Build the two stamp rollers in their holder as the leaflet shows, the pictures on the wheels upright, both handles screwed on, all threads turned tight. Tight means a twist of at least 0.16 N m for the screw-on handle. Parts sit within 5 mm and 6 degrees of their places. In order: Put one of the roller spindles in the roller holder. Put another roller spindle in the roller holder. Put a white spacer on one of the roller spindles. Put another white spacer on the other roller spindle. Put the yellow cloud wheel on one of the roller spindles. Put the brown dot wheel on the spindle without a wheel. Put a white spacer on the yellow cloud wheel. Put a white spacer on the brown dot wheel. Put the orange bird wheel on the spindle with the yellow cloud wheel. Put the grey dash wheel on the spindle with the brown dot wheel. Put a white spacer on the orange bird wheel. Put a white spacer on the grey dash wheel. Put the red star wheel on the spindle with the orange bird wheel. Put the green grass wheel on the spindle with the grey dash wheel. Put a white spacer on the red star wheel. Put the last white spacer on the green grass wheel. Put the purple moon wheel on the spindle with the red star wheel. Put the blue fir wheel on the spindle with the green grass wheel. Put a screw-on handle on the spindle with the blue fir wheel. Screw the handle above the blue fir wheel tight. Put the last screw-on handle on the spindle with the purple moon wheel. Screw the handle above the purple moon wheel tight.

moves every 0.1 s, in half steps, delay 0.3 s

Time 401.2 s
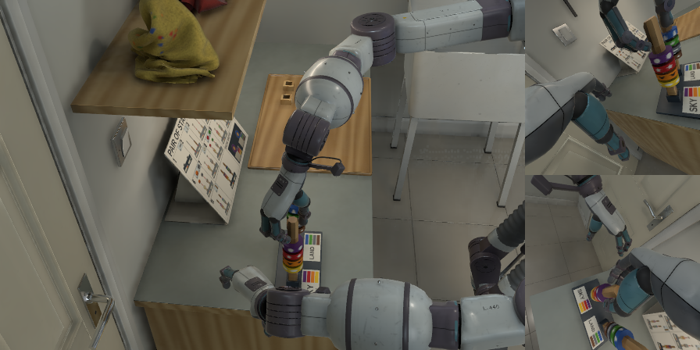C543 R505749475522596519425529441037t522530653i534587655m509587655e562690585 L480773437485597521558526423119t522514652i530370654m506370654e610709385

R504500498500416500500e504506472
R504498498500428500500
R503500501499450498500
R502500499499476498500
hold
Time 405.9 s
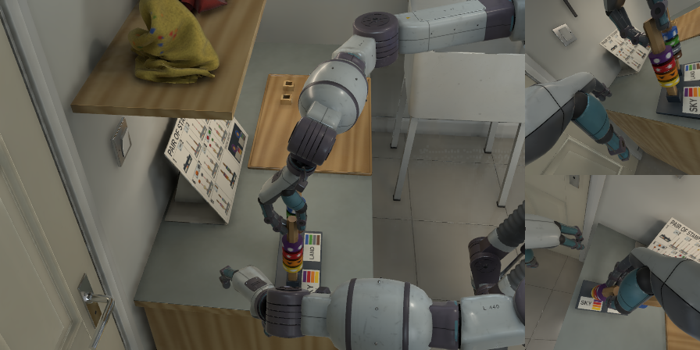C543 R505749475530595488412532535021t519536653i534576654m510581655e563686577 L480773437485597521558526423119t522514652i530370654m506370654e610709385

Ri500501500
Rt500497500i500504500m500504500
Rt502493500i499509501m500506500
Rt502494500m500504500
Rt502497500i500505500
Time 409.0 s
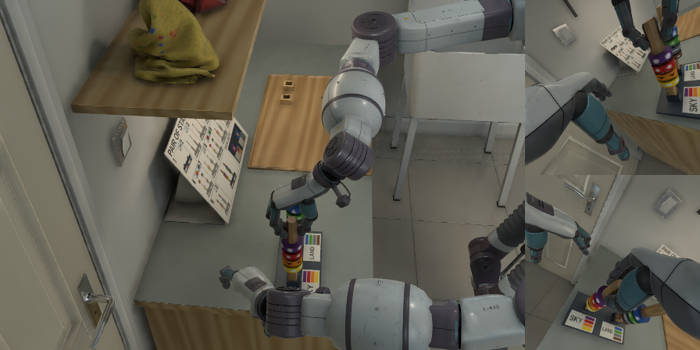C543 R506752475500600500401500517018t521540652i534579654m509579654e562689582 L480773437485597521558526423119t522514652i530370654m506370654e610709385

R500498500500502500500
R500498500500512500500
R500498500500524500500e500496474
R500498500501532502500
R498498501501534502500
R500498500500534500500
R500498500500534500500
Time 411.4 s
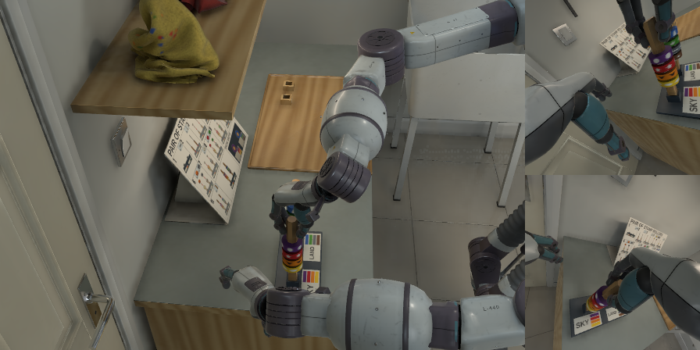C543 R506752475500600500426500567017t517540652i534577654m509578654e565692565 L480773437485597521558526423119t522514652i530370654m506370654e610709385

Rt506512497i499494498m500494498
R500496500t499500500i501500500m501500500
Ri500501500m500501500
Rt500499500
Ri499501500m500501500
Rt501499500i500501500
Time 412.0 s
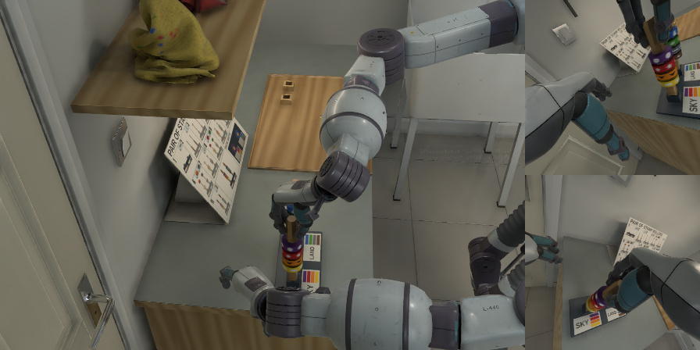C543 R506752475500600500426500567019t520539653i535578654m508579654e565692565 L480773437485597521558526423119t522514652i530370654m506370654e610709385

Rt501496500i500505500m500505500
Rt501490500i500510500m500510500
Rt501487500i499512500m501512500
Rt501491500i500507500m501507500
hold
hold
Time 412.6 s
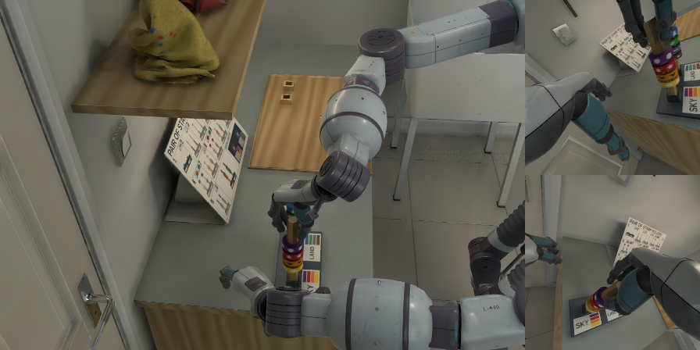C543 R506752475500600500426500568034t521531653i534586655m508587654e565692565 L480773437485597521558526423119t522514652i530370654m506370654e610709385

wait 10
R500502500
hold
hold
hold
Rt500503500i500498500m500498500
Rt500504500i500495500m500495500
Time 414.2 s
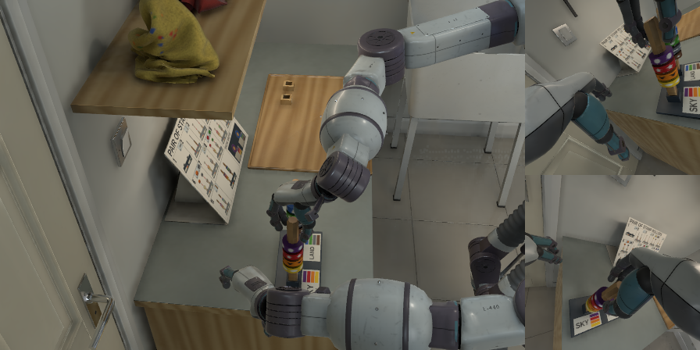C543 R506752475500600500426500568046t521525653i534591655m509592654e565692564 L480773437485597521558526423119t522514652i530370654m506370654e610709385

R500498500t500507499i499497499m500497499
Rt500501500i500499500m500499500
R500500500500496500500t500501500i500499500m500499500
R500502500500478500500t501508499i500495500m500495499
R500502500500456500500t500500501i500500501m500499500e491486551
R499500503500436500500t500503500i500499500m500499500
R501498502499426498500t499496501i500502500m500502501
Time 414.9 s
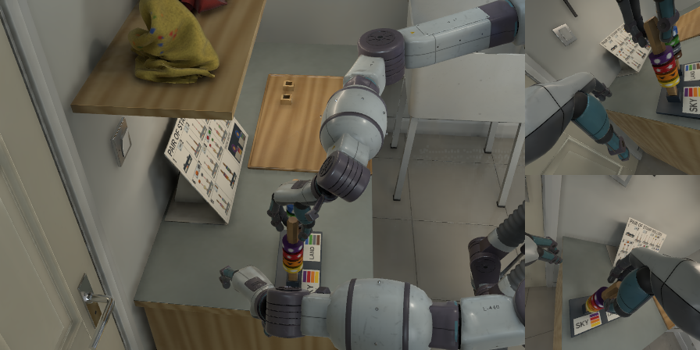C543 R506752475500600500426500567038t521529653i534588654m509588654e565692565 L480773437485597521558526423119t522514652i530370654m506370654e610709385

R501500502497422499500e491488588
R500498500497420499500t500497500
R500498500497420499500
R503500501497422499500e499498576
R501500502497428499500
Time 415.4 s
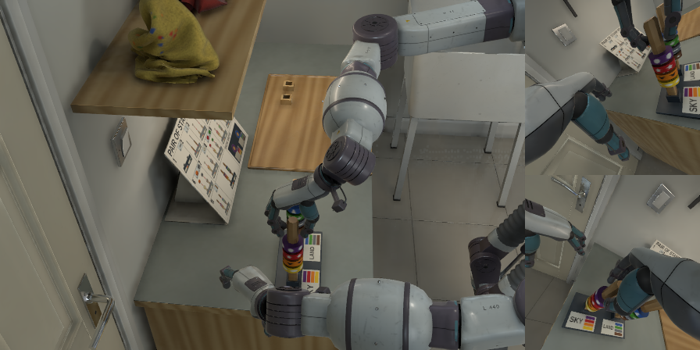C543 R506752475500600501402500520035t521531653i534586654m509587654e562689581 L480773437485597521558526423119t522514652i530370654m506370654e610709385

R499498503497440499500
R498498501496462500500
hold
hold
hold
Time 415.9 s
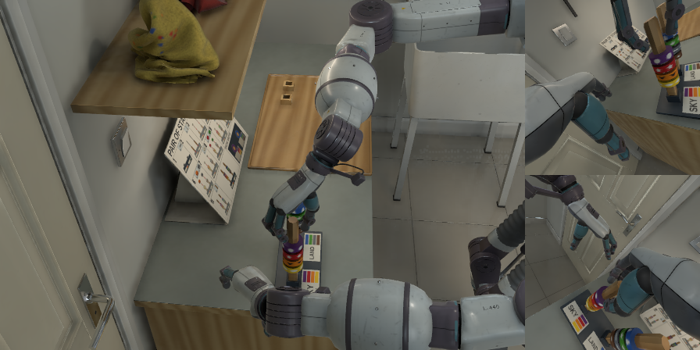C543 R506752475500600502409500458037t521529653i534587654m509587654e562687597 L480773437485597521558526423119t522514652i530370654m506370654e610709385

hold
hold
R500500500500506500500t500502500i500499500m500498500
R500502500500510500500t500506500i500495500m500495500e499492492
R501502497500512500500t500509500i500492500m500491500
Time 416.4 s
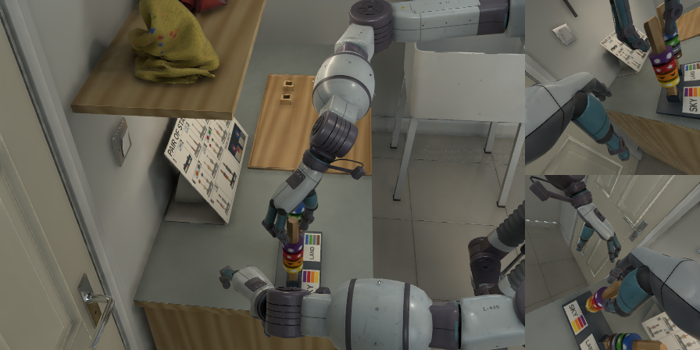C543 R506752475500600500412499452037t521529653i534587654m509587654e562688599 L480773437485597521558526423119t522514652i530370654m506370654e610709385

R500500500502512499500t500510500i500490500m500490500
R502502499502510499500t500504500i500495500m500495500
R500500500500504500500t500499500i500495500m500500499
Rt501509497i499497499m500496498
Rt502519494i499493497m500491496
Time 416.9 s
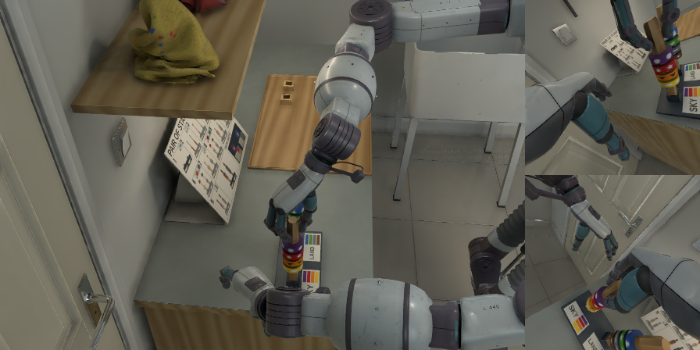C543 R506752475500600500408500460021t521537654i534579655m509578655e562687597 L480773437485597521558526423119t522514652i530370654m506370654e610709385

Rt502520494
Rt502517495i499493498
hold
R500498500500502500500i498492498
R500500500500512500500t501517495
R500500500500524500500
R501500497500532500500t502518495m499491497
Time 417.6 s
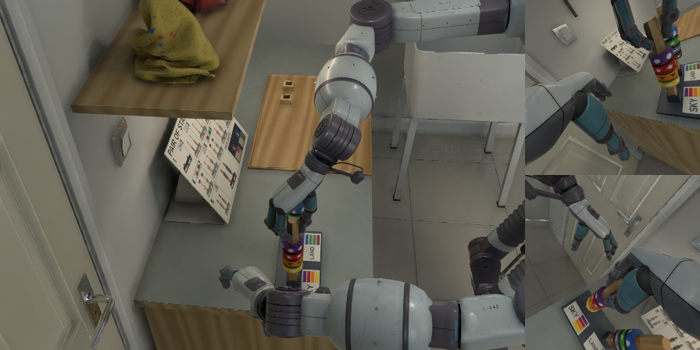C543 R506752475500600500408500461019t522538653i534578654m509578654e562687597 L480773437485597521558526423119t522514652i530370654m506370654e610709385

R500500500500534500500t503521494i499491497m499489496
R500498500502534499500t505523493i499490497m499488496e499496470
R500498500502532499500t506524492i498490497m499487495
R500498500503532501500t508523493
R500498500503534501500i498492497
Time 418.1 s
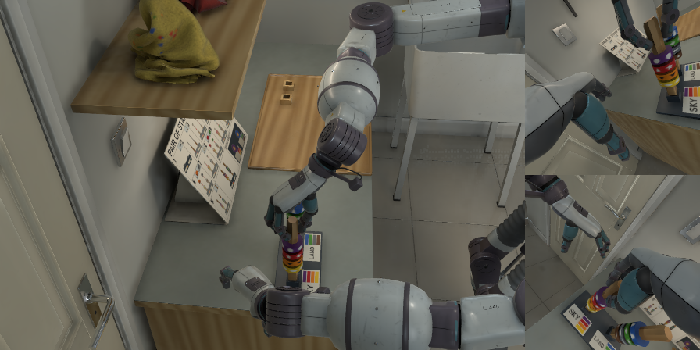C543 R506752475500600499402500479018t519539653i534577654m509578654e562688593 L480773437485597521558526423119t522514652i530370654m506370654e610709385

R500498500500534500500t511522493
R500498500500532500500e501498467
R500498500502522499500t512520494i498494498m499488495
R500498500t513520494i497492497
Rm500490496
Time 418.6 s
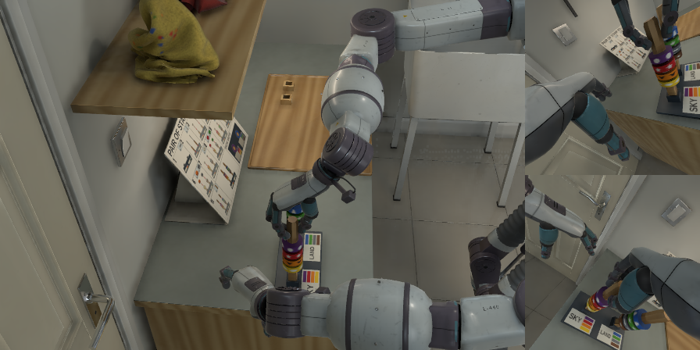C543 R506752475500600500400500507017t515540652i534575654m509578655e562689585 L480773437485597521558526423119t522514652i530370654m506370654e610709385

hold
Rt513520494
hold
Rt513521493i498490497
hold
Rt514521493
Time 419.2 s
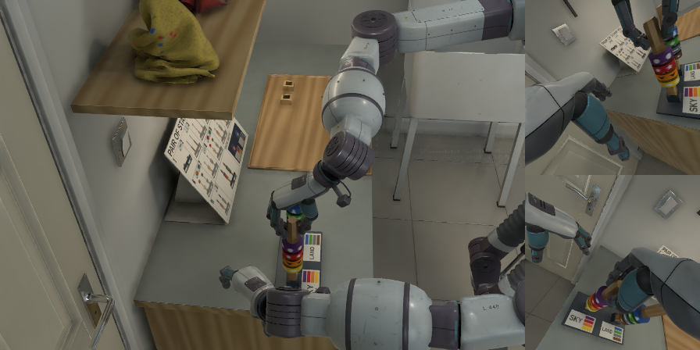C543 R506752475500600500401500516017t517539652i534577654m509577654e562688582 L480773437485597521558526423119t522514652i530370654m506370654e610709385

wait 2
R499498498t507511497i498495498m499495498
Rt499500500i499500500m500500501
Ri500501500m500501500
R502496499t500499500
R502498499i500501500m500501500
Rt501499500m500501500
Rt502495500i500505500m500506500
Rt504490500i500510500m500510500
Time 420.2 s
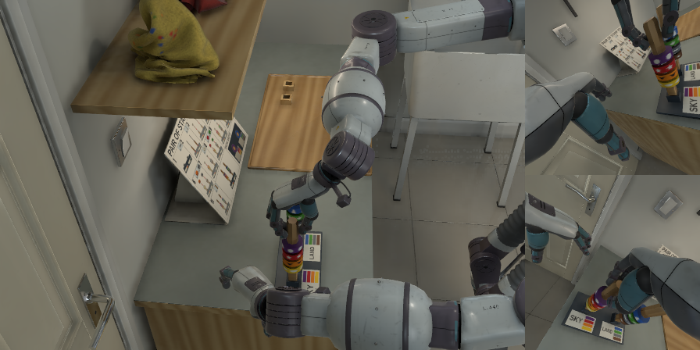C543 R506752475500600500401500517021t516537653i535579654m509578654e562688582 L480773437485597521558526423119t522514652i530370654m506370654e610709385

Rt504488500i499513500m500511500
Rt503492500i499508500m500508500
Ri499503500
hold
hold
hold
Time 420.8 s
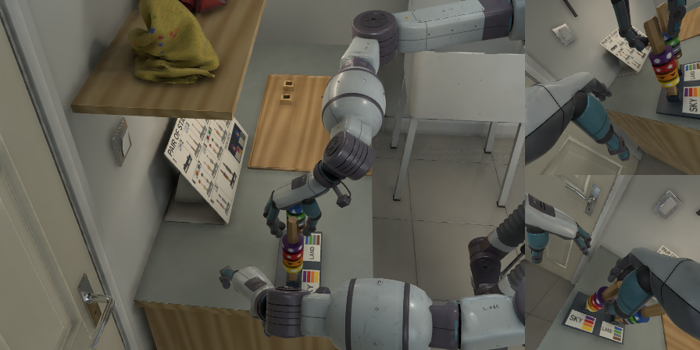C543 R506752475500600500401500517044t521526653i534592654m509590655e562688582 L480773437485597521558526423119t522514652i530370654m506370654e610709385

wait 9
R499502503
hold
hold
hold
R501476497
R502450499
R503426507e495458513
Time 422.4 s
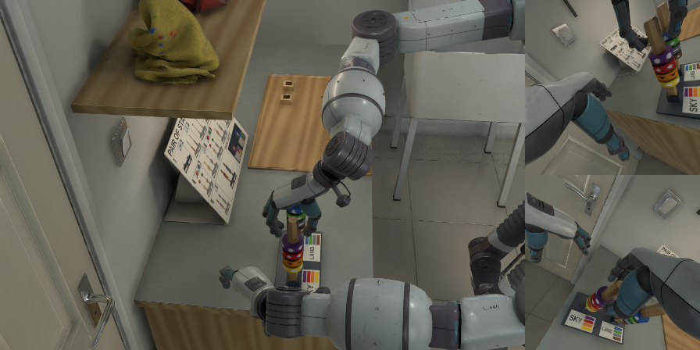C543 R506752475500600500401500517046t521525653i534592654m509591655e562688582 L480773437485597521558526423119t522514652i530370654m506370654e610709385

R507424523e494456528
R522438558e496464562
R537456591500500500500e501478597
R547472615e508486618
R547476619e514488622
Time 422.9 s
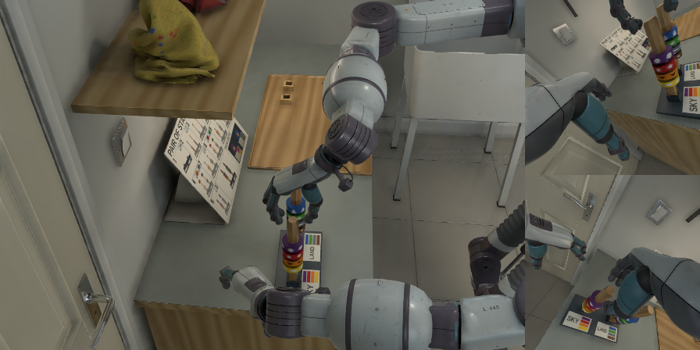C543 R507740477500600500401500517046t521525653i534592654m509591655e561682585 L480773437485597521558526423119t522514652i530370654m506370654e610709385

R546480615e520490615
R542482602e521492602
R532486573e518492575
R522494547
R509498522
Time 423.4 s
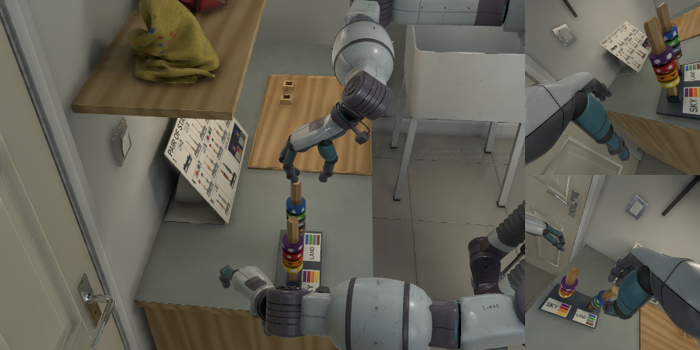C543 R517731503499600500401499517046t521525653i534592654m509591655e564678613 L480773437485597521558526423119t522514652i530370654m506370654e610709385

hold
R500502500
hold
hold
hold
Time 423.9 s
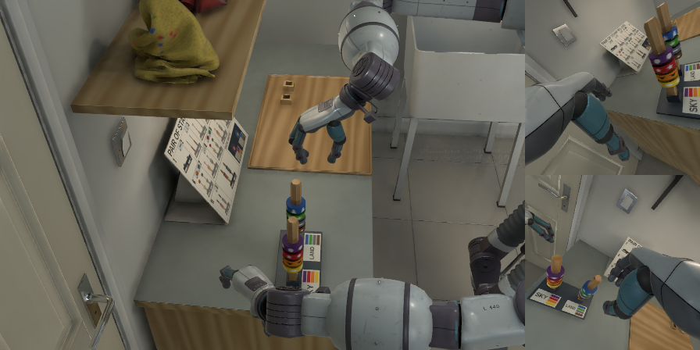C543 R522729514500600500401500517046t521525653i534592654m509591655e567677624 L480773437485597521558526423119t522514652i530370654m506370654e610709385

hold
hold
hold
R500500500
hold
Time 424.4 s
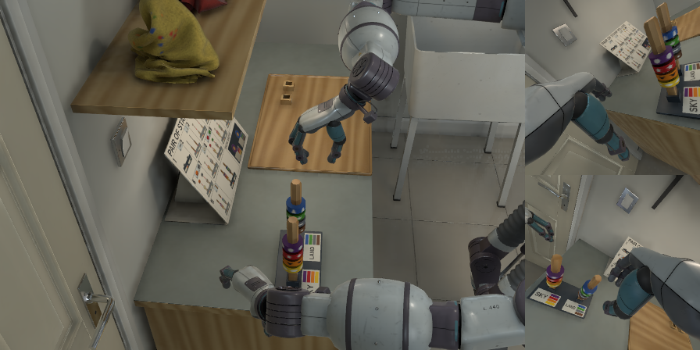C543 R522729514500600500401500517046t521525653i534592654m509591655e567677624 L480773437485597521558526423119t522514652i530370654m506370654e610709385

hold
hold
hold
hold
hold
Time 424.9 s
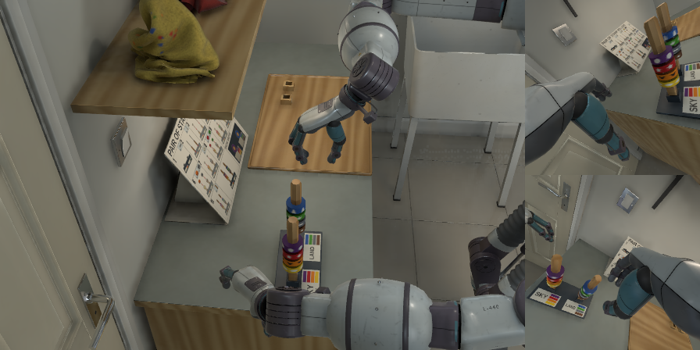C543 R522729514500600500401500517046t521525653i534592654m509591655e567677624 L480773437485597521558526423119t522514652i530370654m506370654e610709385

done
